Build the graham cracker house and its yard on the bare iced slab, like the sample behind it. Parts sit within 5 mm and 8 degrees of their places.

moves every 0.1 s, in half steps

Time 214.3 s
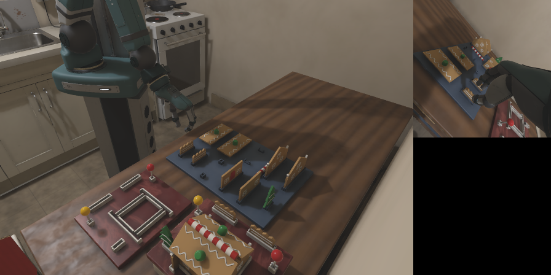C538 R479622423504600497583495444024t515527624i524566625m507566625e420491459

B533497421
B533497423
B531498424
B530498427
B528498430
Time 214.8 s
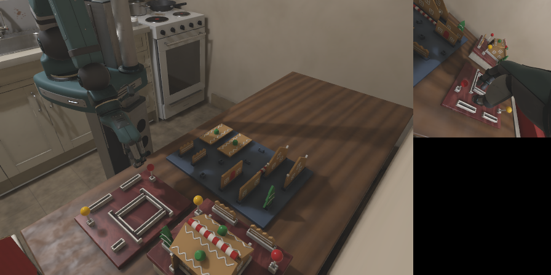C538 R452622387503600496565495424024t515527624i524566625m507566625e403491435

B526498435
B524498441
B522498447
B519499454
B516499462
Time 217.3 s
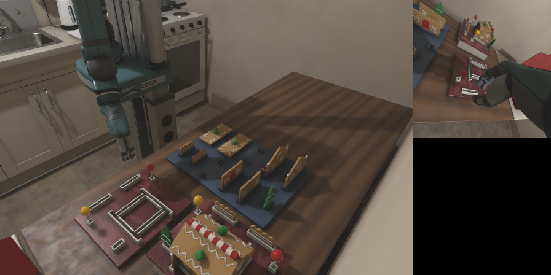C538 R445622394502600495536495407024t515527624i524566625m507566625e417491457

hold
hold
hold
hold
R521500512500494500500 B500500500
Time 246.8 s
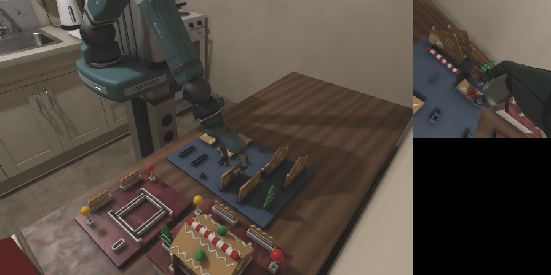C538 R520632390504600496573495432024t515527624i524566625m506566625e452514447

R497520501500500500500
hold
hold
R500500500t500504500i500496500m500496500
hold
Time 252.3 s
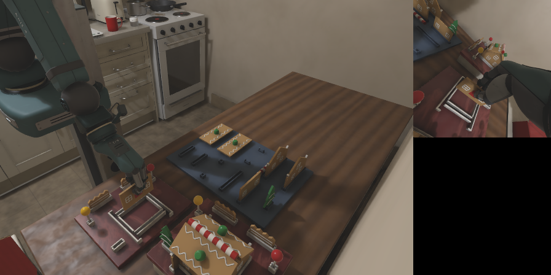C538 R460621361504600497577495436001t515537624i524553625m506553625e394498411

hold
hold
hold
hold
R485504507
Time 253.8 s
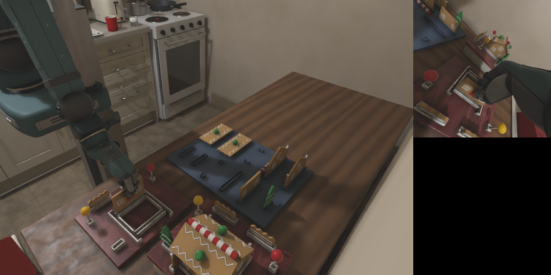C538 R452629365502600497576496435001t515537624i524553625m506553625e395499409

R499504497500502500500
R498506499
R498508499
R500510500
R500510500
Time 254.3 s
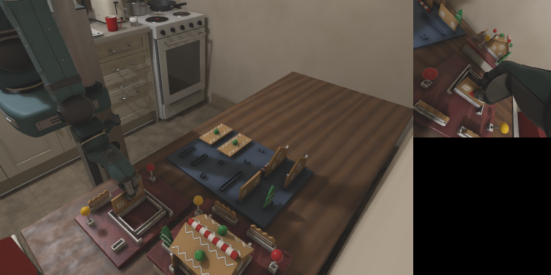C538 R452631364502600497576496435001t515537624i524553625m506553625e396500408

hold
hold
hold
R499508502
R499514502t500508498i499495498m500497499
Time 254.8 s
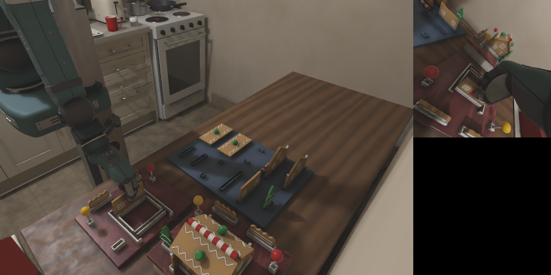C538 R452632364502600497576496435001t515537624i524553625m506553625e397501407

R500510500t500503499i500498499m500499499
R500504500t500499500i500501500m500501500
Rt500497500i500503500m500503500
Rt500495500i500505500m500505500
Rt500492500i500512500m500509500
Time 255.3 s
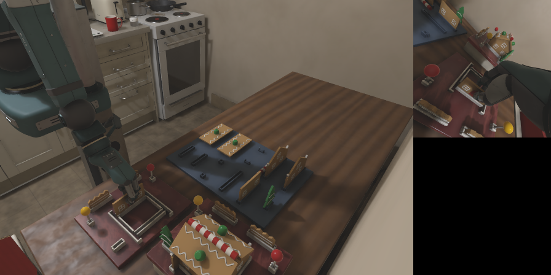C538 R452634364502600497576496435007t515534624i524555625m506556625e398502406

Rt500495500i500509500
Rt500498500
hold
hold
hold
R500476500
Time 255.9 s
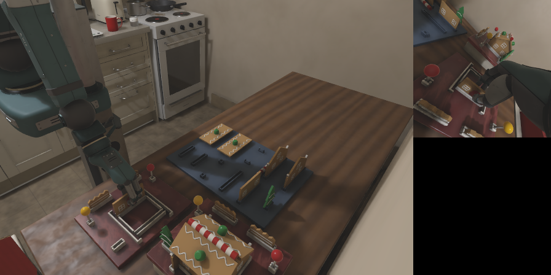C538 R452634364502600497576496435019t515529624i524564625m506564625e398502406

R502454494t500498500i500502500m500503500
R514444473498502499500
R526448450499506497500
R529464447501506498500
R522478457500504500500
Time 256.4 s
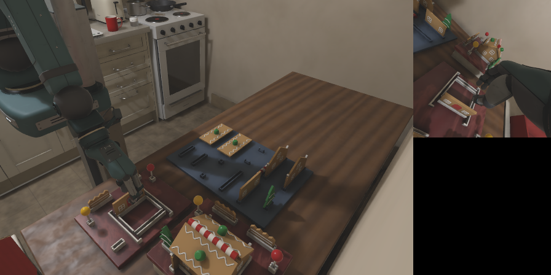C538 R456621356503600497573495432024t515528624i524566625m506567625e393498409

R511490476
R503496492
hold
hold
B499500500
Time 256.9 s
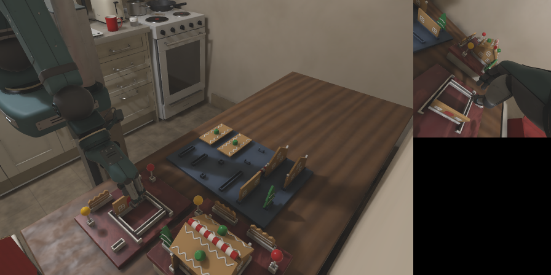C538 R458620353503600497573495432024t515527624i524566625m506567625e394499408

B494500500
B483500500
B470500500
B459500500
B451500500
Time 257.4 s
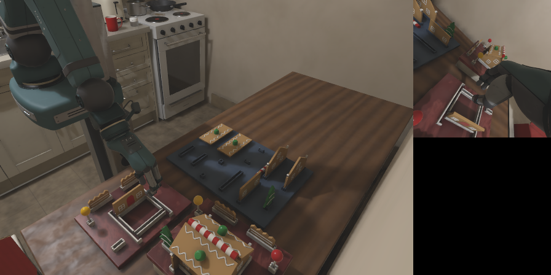C538 R468620364503600497573495432024t515527624i524566625m506567625e402499417

R500500500 B444500500
B439500500
B437500500
B438500500
B440500499
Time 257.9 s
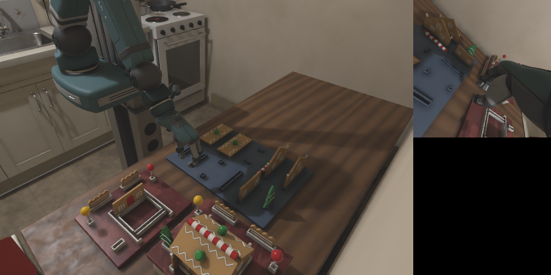C538 R489620386503600497573495432024t515527624i524566625m506567625e424499441

B446500499
B454500500
B463500500
B474500500
B486500500
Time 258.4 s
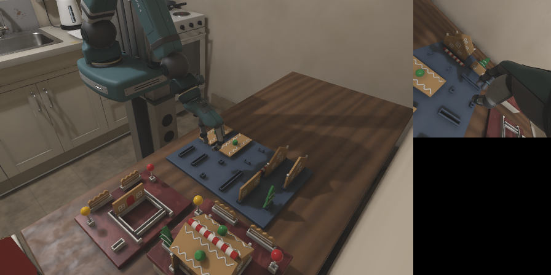C538 R505620404503600496573495432024t515527624i524566625m506567625e440499458

hold
hold
hold
hold
hold
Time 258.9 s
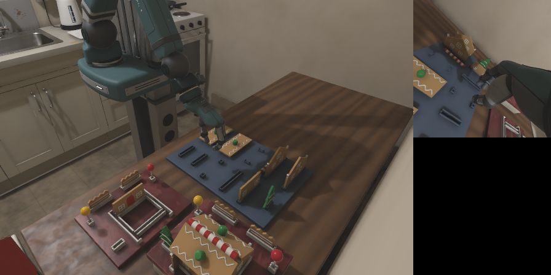C538 R505620404503600497573495432024t515527624i524566625m506567625e441499459

hold
hold
hold
R515502486
R532504471
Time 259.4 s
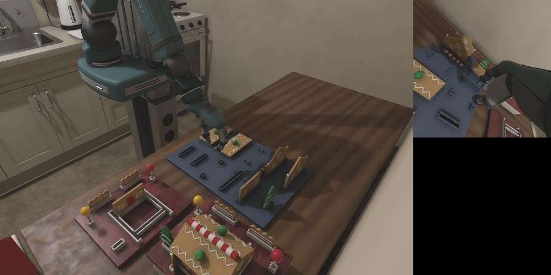C538 R506620402503600497573495432024t515527624i524566625m506567625e442499458

R548508453
R560510443
R566510439
R568508439498498499500
R566508440
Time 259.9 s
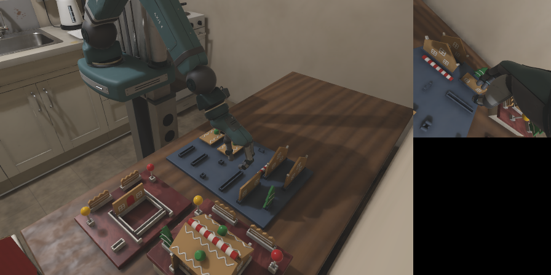C538 R525623386503600497574496432024t515527624i524566625m506567625e451511450

R560510445
R539514461
R519518481
R506512494
hold
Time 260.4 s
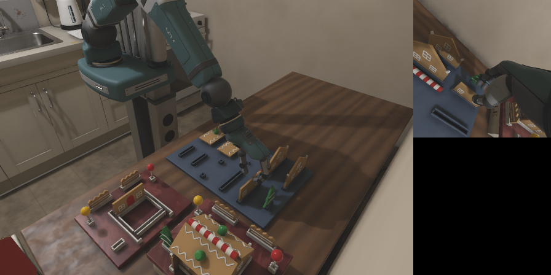C538 R532626378503600496574495432024t515527624i524566625m506567625e456520445

hold
hold
R499516502
R499534502
R499538502
R500532500
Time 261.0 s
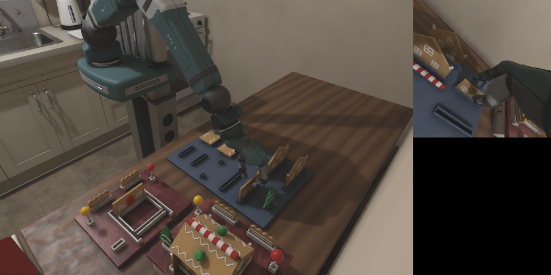C538 R532632379503600496574495432024t515527624i524566625m506567625e458523443

R500518500
hold
hold
Rt500504500i500495500m500496500
hold
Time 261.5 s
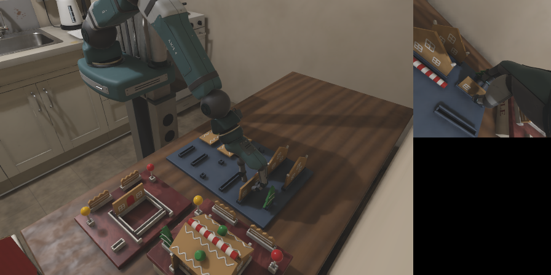C538 R532634379503600496574495432020t515529624i524564625m506565625e458525443

Rt500504500i500495500m500496500
Rt500503500i500495500m500496500
Rt500503500i500495500m501496500
Rt500503500i500495500m501496500
Rt500503500i500495500m500495500
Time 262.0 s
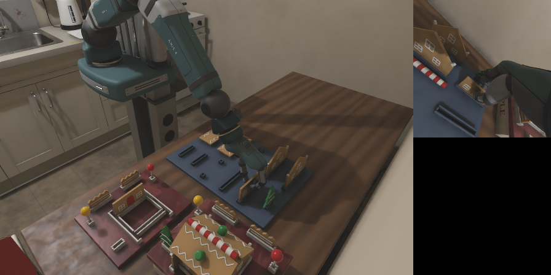C538 R532634379503600496574495432009t515534624i524557626m507559625e458525443

Rt500503500i500495500m500495500
Rt500503500i500494500m500495500
Rt500498500m500495500
Rt500499500i499498499m499500500
Rt500505498i499497498m500499499
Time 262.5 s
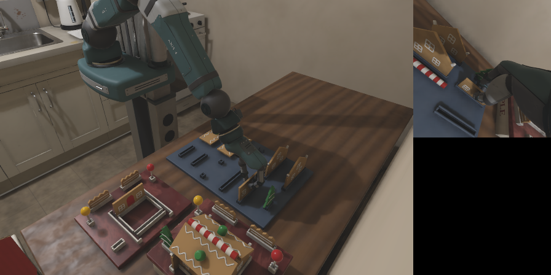C538 R532634379503600496574495432004t515534624i524552626m506553625e458525443

Rt501512497i498496498m500498498
Rt501513496i498495498m500496498
Ri498494498
Rt501510497i499493497m499496498
hold
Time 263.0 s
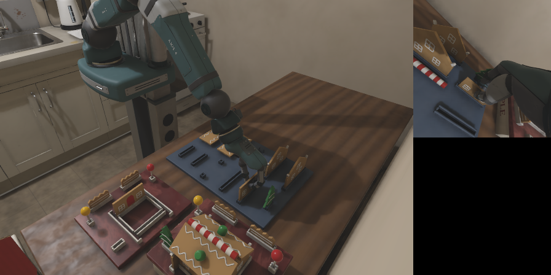C538 R532634379503600496574495432001t515537624i524553626m506553625e458525443

hold
R499482502
R499462502
R495442507
R486434516500498500500
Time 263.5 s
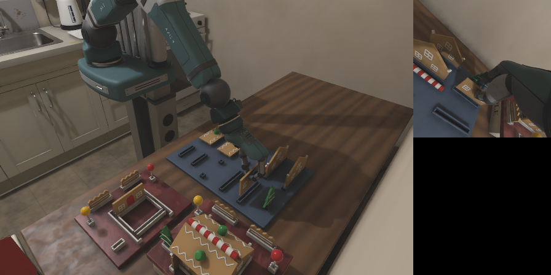C538 R531625380503600496574495433001t515537624i525552625m506553625e456520445

R466446543
R444464569500498500500
R433478582500496500500
R432486584
R433490582502496501500
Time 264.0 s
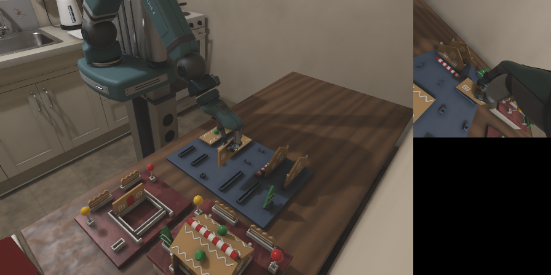C538 R517617397504600495575494434001t515537624i525552625m506553625e446503456

R436490579
R448492562
R466496543501498503500
R484500522
R495500507
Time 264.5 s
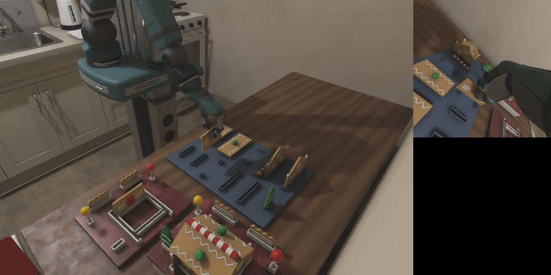C538 R505616411503600496577495436001t515537624i525552625m506553625e438495464

hold
hold
R500500500500500500500 B501500500
B507500500
B518500500
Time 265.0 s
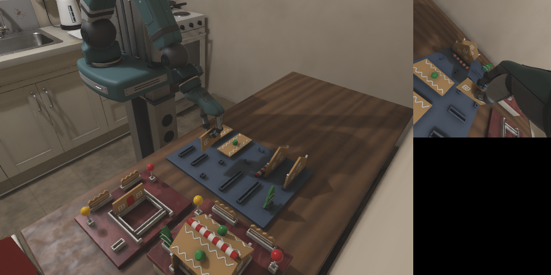C538 R504616410503600496577495436001t515537624i525552625m506553625e437495463

B532500500
B544500500
B552500500
B558500500
B561500500
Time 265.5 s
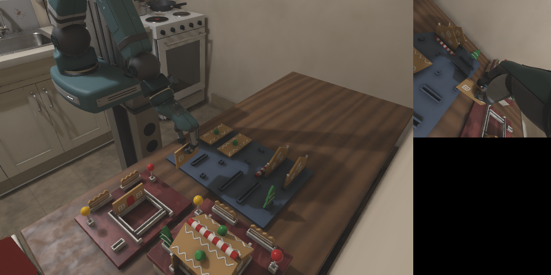C538 R486616390503600496577495436001t515537624i525552625m506553625e421495445

B562500500
B558500500
B553500500
B544500500
B533500500
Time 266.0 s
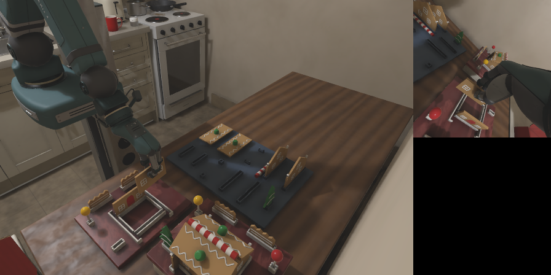C538 R466616369503600496577495436001t515537624i525552625m506553625e400495423

B520500500
hold
hold
hold
hold
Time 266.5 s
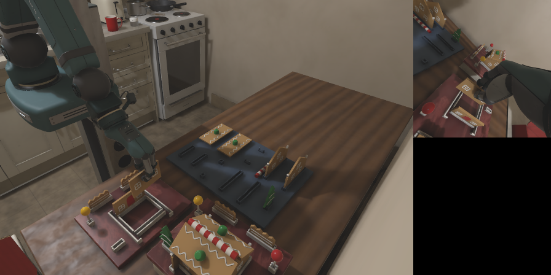C538 R464616367503600496577495436001t515537624i525552625m506553625e397495420

hold
hold
hold
Rt502511496i498494498m500495497
hold
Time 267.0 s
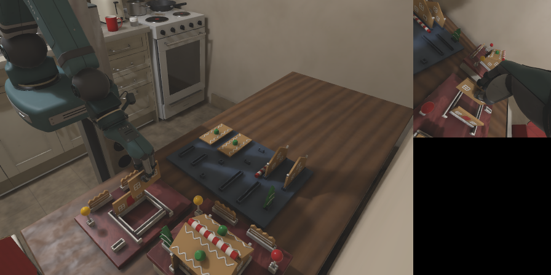C538 R464616367503600496577495436001t515537624i524552625m506553624e397495420

hold
R505512479499502502500
R510526453501504503500
R515538433502506505500
R516544429502506505500
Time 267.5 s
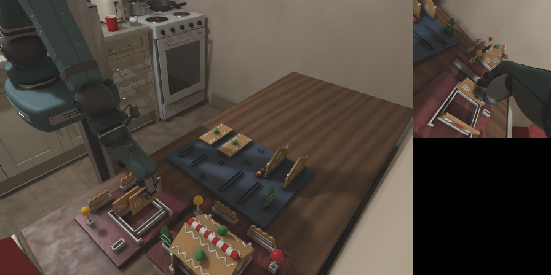C538 R466621358501600497575497434001t515537623i524552625m506553624e401500413

R510544455
R502540484
R499524497
hold
hold
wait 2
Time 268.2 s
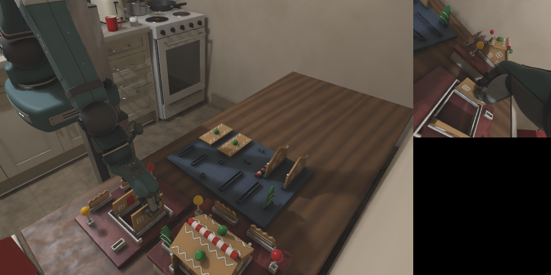C538 R468629352500600497574498433001t515537623i524552625m506553624e406507407

R500500500498498499500
hold
R499506502
R499512502
R500514500
